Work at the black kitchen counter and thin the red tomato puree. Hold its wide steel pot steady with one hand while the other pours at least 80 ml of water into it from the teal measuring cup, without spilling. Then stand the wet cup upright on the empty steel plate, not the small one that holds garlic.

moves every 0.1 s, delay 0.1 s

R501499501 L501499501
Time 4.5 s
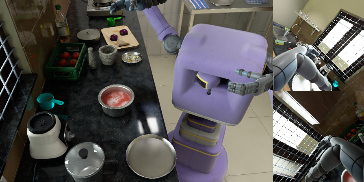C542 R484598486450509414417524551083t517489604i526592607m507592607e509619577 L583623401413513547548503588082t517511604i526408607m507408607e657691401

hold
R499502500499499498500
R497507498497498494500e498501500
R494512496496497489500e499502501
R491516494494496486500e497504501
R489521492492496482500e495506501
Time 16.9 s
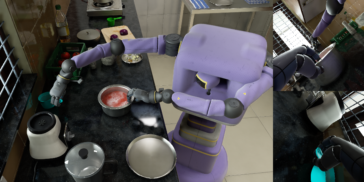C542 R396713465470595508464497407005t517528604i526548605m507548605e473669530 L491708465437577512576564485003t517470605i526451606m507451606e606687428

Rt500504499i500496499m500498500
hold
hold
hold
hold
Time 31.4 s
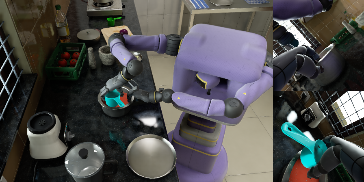C542 R470693455491597521402495481071t516498606i526584606m507584606e474657523 L491708465438577512576563485001t517470605i526452606m507452606e606687428

hold
hold
R502498500499500500500
R502498500497500500500
R501498500495500500500
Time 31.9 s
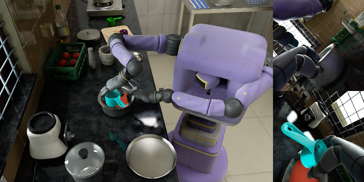C542 R470693455491597520402495481071t516498606i526584606m507584606e474657523 L491708465438577512576563485001t517470605i526452606m507452606e606687428

R501498501494500501500
R502498501491500501500
R502498500489500500500
R501498500488501500500
R502499500488501501500
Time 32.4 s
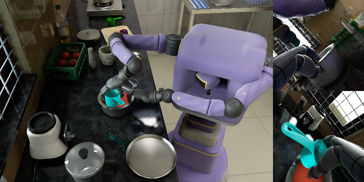C542 R470693454491599506402492482071t516498606i526584606m507584606e473659528 L491708465438577512576563485001t517470605i526452606m507452606e606687428

R502499500487500501500
R502498501488500500500
R502497501489500500500
R502497501489500501500
R501498501489500501500
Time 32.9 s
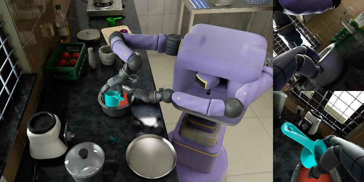C542 R470693454490598484402488485071t515498606i526584606m507584606e473661536 L491708465438577512576563485001t517470605i526452606m507452606e606686428

R501498502490500500500
R502497502490500500500
R502496501490500501500
R502497501490500501500
R502497502490500500500
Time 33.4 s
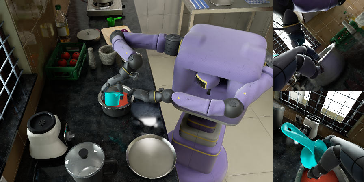C542 R470693453489593465402484488071t515498606i526584606m507584606e474663544 L491708465438577512576563485001t517470605i526452606m507452606e606686428

R502497502490500500500
R502497502490500501500
R502497502490500501500
R501497503490500501500
R502497503490500500500
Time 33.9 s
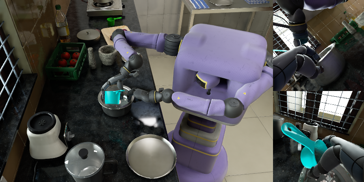C542 R470692454489584448402481491071t515498606i526584606m507584606e476665551 L491708465438577512576563485001t517470605i526452606m507452606e606686428

R502497503490500500500
R502497503490500501500
R501497503490500501500
R501498503490500500500
R502497503489500500500
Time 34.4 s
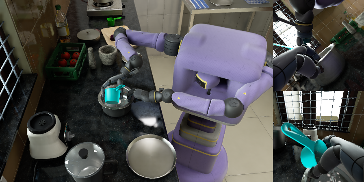C542 R470691455488573433402479495071t515498606i526584606m507584606e478666558 L491708465438577512576563485001t517470605i526452606m507452606e606686428

R502497503489500501500
R502498503491500501500
R502497502492500500500
R502497502494500500500
R501498502496500500500
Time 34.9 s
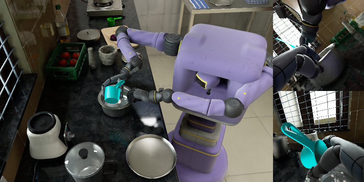C542 R470690455488559420402478498071t515498606i526584606m507584606e480667563 L491708465438577512576563485001t517470605i526452606m507452606e606686428

R501498501497500501500
R501498500500500501500
R502498500502500500500
R502498499504500500500
R502499499507500500500
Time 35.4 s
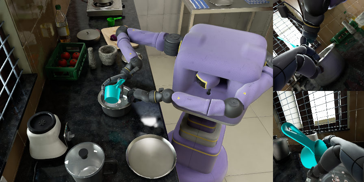C542 R470690456488557419403478499071t515498606i526584606m507584606e481667564 L491708465438577512576563485001t517470605i526452606m507452606e606686428

R501499498511500500500
R501499498513500499500
R502499497515500499500
R502499497517500500500
R502500497518500500500
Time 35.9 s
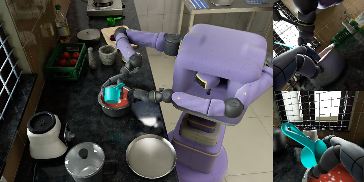C542 R470691455489573432402479495071t515498606i526584606m507584606e478666558 L491708465438577511576563485001t517470605i526452606m507452606e606686428

R502500497518500500500
R501499498518500500500
R501499498518500499500e494494475
R502499498517500499500
R502499499517500500500
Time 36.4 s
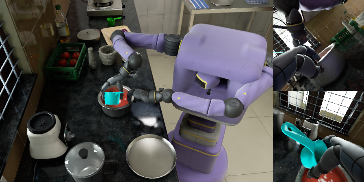C542 R470693454489591461402484488071t515498606i526584606m507584606e474664546 L491708465438577511576563485001t517470605i526452606m507452606e606686428

R502499499518500500500
R501498499518500500500e498491473
R501497500518500500500
R502497500517500500500 Lt503473487i500520489m500511495
R502497500516500499500
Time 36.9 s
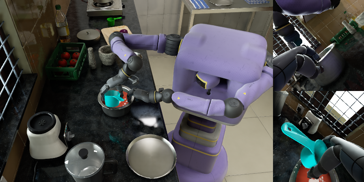C542 R470693454490599494402489483071t515498606i526584606m507584606e473660532 L491708465438577512576563485001t517469605i526452606m507452606e606687428

R502497501514501499500
R502497501511500500500
R502497500508500500500
R501497500505500500500
R501498501503500500500
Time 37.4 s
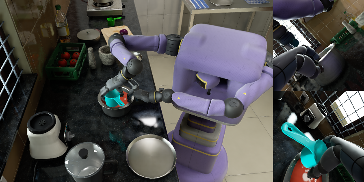C542 R470692454491598518402495481071t515498606i526584606m507584606e474658523 L491708465438577511576563485001t517469605i526452606m507452606e606687428

hold
hold
hold
hold
hold
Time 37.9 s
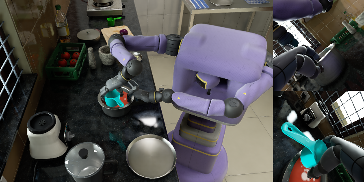C542 R470692455491597521402495481071t515498606i526584606m507584606e474658522 L491708465438577511576563485001t517469605i526452606m507452606e606687428

hold
hold
hold
hold
hold
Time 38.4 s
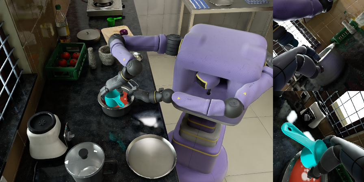C542 R470692455491597521402495481071t515498606i526584606m507584606e474658522 L491708465438577511576563485001t517469605i526452606m507452606e606687428

hold
hold
hold
hold
hold
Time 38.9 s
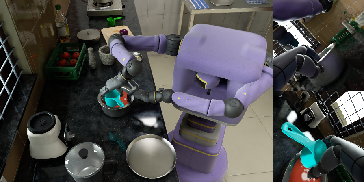C542 R470692455491597521402495481071t515498606i526584606m507584606e474658522 L491708465438577511576563485001t517469605i526452606m507452606e606687428

hold
hold
hold
hold
hold
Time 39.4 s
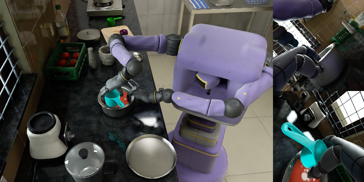C542 R470692455491597521402495481071t515498606i526584606m507584606e474658522 L491708465438577511576563485001t517469605i526452606m507452606e606687428

hold
hold
hold
hold
hold
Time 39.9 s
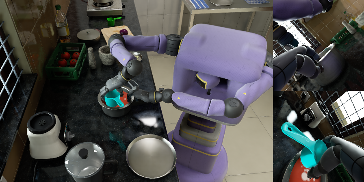C542 R470692455491597521402495481071t515498606i526584606m507584606e474658522 L491708465438577511576563485001t517469605i526452606m507452606e606686428

hold
hold
hold
hold
hold
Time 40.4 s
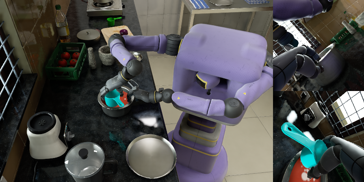C542 R470692455491597521402495481071t515498606i526584606m507584606e474658522 L491708465438577511576563485001t517469605i526452606m507452606e606686428

hold
hold
hold
hold
hold
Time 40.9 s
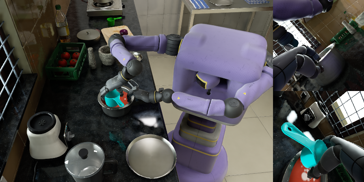C542 R470692455491597521402495481071t515498606i526584606m507584606e474658522 L491708465438577511576563485001t517469605i526452606m507452606e606686428

hold
hold
L502498501500500500500
hold
hold
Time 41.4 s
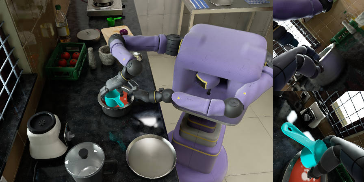C542 R470692455491597521402495481071t515498606i526584606m507584606e474658522 L491708465438578511577563485001t517469605i526452606m507452606e606686428

hold
Lt502482493i500514493m500508497
Lt500496499i500503499m500502500
Lt500502500i500498500m500498500
Lt500503500i500497500m500497500
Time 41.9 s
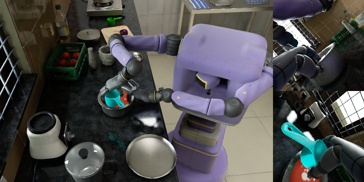C542 R470692455491597521402495481071t515498606i526584606m507584606e474658522 L491708465438578511577563485002t517470605i526452607m507452607e606686428

L502499500t500506500i500493499m500493499
Lt500520500i500482499m500485499
Lt500523500i500476498m500482499
Lt500516501i500483500m500484500
Lm500491500
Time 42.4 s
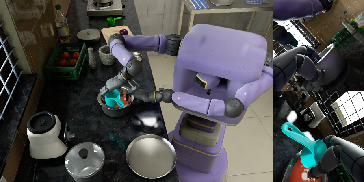C542 R470692455491597521402495481071t515498606i526584606m507584606e474658522 L491708465438577512576563485034t517485605i526436607m507436607e606686428

Li500497500
R502498500
hold
hold
hold
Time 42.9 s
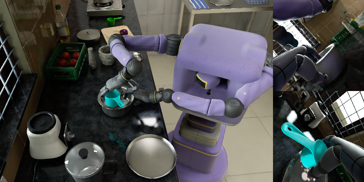C542 R470692455491597521402495481071t515498606i526584606m507584606e474658522 L491708465438577512576563485050t517493606i526427606m507427606e606686428

hold
hold
hold
hold
L503497500
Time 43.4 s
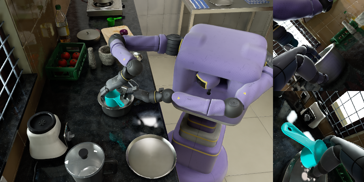C542 R470692454491597521402495481071t515498606i526584606m507584606e474658522 L491708465438577512576563485050t517493606i526427606m507427606e606686428

L506492500500500501500
L510485499
L516476497
L523472495
L533475494
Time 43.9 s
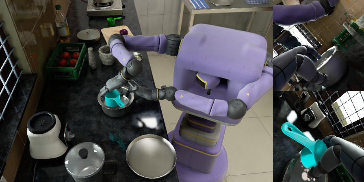C542 R470692454491597521402495481071t515498606i526584606m507584606e474658522 L495702464437577511576564485050t517493606i526427606m507427606e609684424

L542480493
L549486492501500500500
L551490491e538500473
L549491491
L542491493
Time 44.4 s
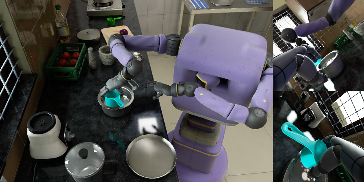C542 R470692454491597521402495481071t515498606i526584606m507584606e474658522 L518693460437577512575564486050t517493606i526427606m507427606e626683410

L530494496
R502498500 L518496498
R504498498502498500500 L508498499
R509498493504496501500e502493488
R517499485506493501500e505484478
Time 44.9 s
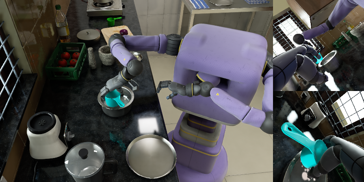C542 R470692454491597522402496480071t515498606i526584606m507584606e474658521 L532690457437577512575564486050t517493606i526427606m507427606e637683404

R524499478507489501500e508479471
R530498472505486500500e511477469 Le499499500
R534498469502485500500e514476469
R535500467500484500500e514484469 L502499501
R534502466500484500500
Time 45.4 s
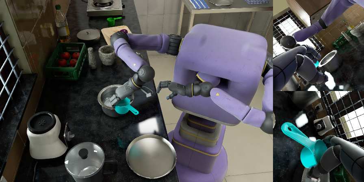C542 R484693441484595528409497459071t515498606i526584606m507584606e479646507 L532691457437577512575564486050t517493606i526427606m507427606e637683404

R531506464500484500500
R528509463500483500500
R526511462499483500500
R525513462499484500500
R524514461500484500500
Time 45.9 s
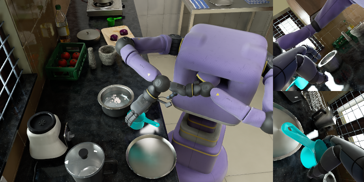C542 R500697420476595522426497433071t515498606i526584606m507584606e486646491 L532691457437577512575564486050t517493606i526427606m507427606e637683404

R523514461500484500500
R523513462499484500500
R522514465499484500500
R517517472500488500500
R511518482500492500500
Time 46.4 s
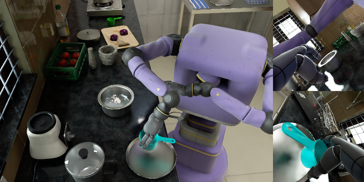C542 R512706399470594514450497413071t515498606i526584606m507584606e496653476 L532690457437577512575564486050t517493606i526427606m507427606e637683404

R506515493
R502510499
R501505501499500499500
hold
hold
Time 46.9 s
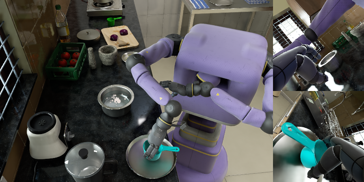C542 R515713393470595512456497410071t515498606i526584606m507584606e498657473 L532690457437577512575564486050t517493606i526427606m507427606e637683404

hold
hold
R500498501
R499498501
hold
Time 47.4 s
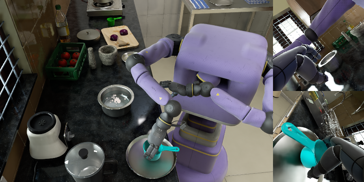C542 R515713393470595512456497410071t515498606i526584606m507584606e498657473 L532690457437577512575564486050t517493606i526427606m507427606e637683404

hold
hold
R501500501
R501502501
R501504501501500500500
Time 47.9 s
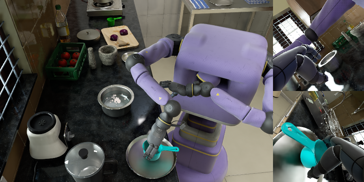C542 R515714393470595512456497410071t515498606i526584606m507584606e498658473 L532690457437577512575564486050t517493606i526427606m507427606e637683404

R501504501e503501497
R501504501e502500498
R501504501
R501504501
R501498501
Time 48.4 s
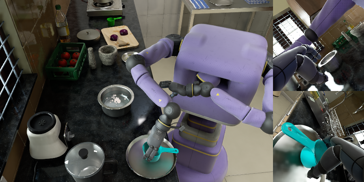C542 R514717394470595513456498410071t515498606i526584606m507584606e498658473 L532691457437577512575564486050t517493606i526427606m507427606e637683404

R501498501
hold
hold
hold
hold
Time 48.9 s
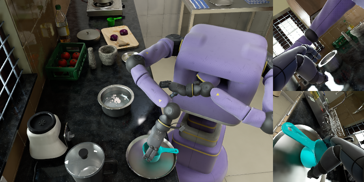C542 R514717394470595512456498410071t515498606i526584606m507584606e498658473 L532690457437577512575564486050t517493606i526427606m507427606e637683404

hold
hold
Rt501522502i500481499m500488500
Rt500506501i500494500m500497500
Rt500499500i500501500m500501500
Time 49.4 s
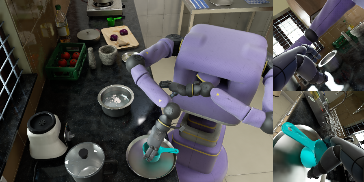C542 R514717394470595512456498410071t515498606i526584606m507584606e498658473 L532690457437577512575564486050t517493606i526427606m507427606e637683404

Rt500497500i500503500m500503500
Rt500497500i500504501m500504501
Rt501488495i500516494m500516494
Rt503482489i500519490m500517491
Rt505481488m500517490
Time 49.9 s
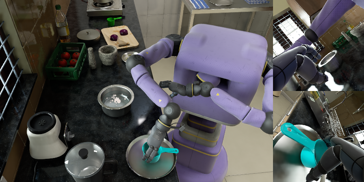C542 R515717394470595512456498410083t515489604i526593605m507593605e498658473 L532690457437577512575564486050t517493606i526427606m507427606e637683404

Rt500492494i500505496m500505496
Rt499500499i500498500m500499500
Rt498503502i500496502m500496502
hold
Rt500502501
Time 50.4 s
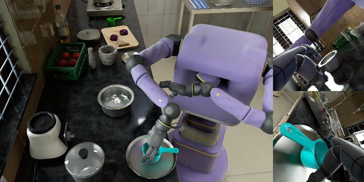C542 R514717394470595512456498410083t517475596i526605598m507605598e498658473 L532690457437577512575564486050t517493606i526427606m507427606e637683404

Rt500501501
hold
hold
hold
hold
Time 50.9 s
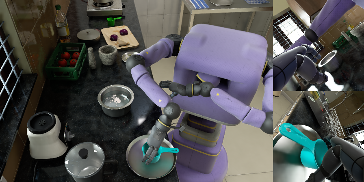C542 R514717394470595512456498410083t517477597i526604599m507604599e498658473 L532690457437577512575564486050t517493606i526427606m507427606e637683404

R501493501
R502486500
R503475500 L501499501
R503465500
R503456500
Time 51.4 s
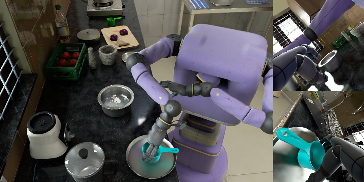C542 R515711393470595512456498410083t517477597i526604599m507604599e499656473 L532691457437577512575564486050t517493606i526427606m507427606e637683404

R504453500e506478500
R504455500e507478500
R505460500e507481500
R503472500
R502482500
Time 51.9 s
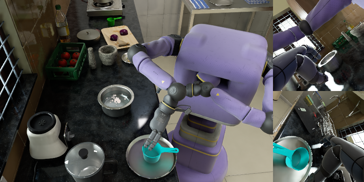C542 R517688393470595512456498410083t517477597i526604599m507604599e501644474 L532691457437577512575564486050t517493606i526427606m507427606e637683404

hold
R501497501
hold
hold
hold
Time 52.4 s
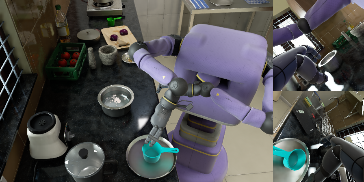C542 R517683393470595512456498410083t517477597i526604599m507604599e502642474 L532691457437577512575564486050t517493606i526427606m507427606e637683404

hold
hold
R501499501
hold
hold
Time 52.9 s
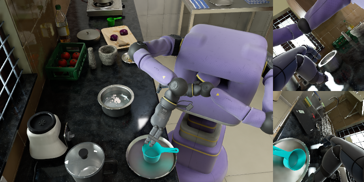C542 R517684393470595512456498410083t517477597i526604599m507604599e502642474 L532691457437577512575564486050t517493606i526427606m507427606e637683404

hold
hold
hold
hold
hold
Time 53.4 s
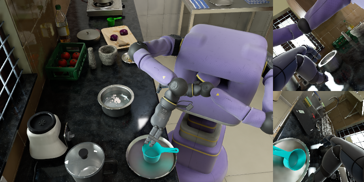C542 R517684393470595512456498410083t517477597i526604599m507604599e502643474 L532691457437577512575564486050t517493606i526427606m507427606e637683404

hold
hold
hold
hold
hold
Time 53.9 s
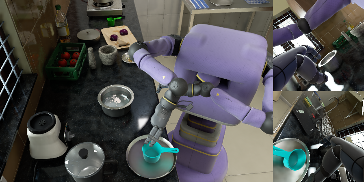C542 R517684393470595512456498410083t517477597i526604599m507604599e502643474 L532691457437577512575564486050t517493606i526427606m507427606e637683404

hold
hold
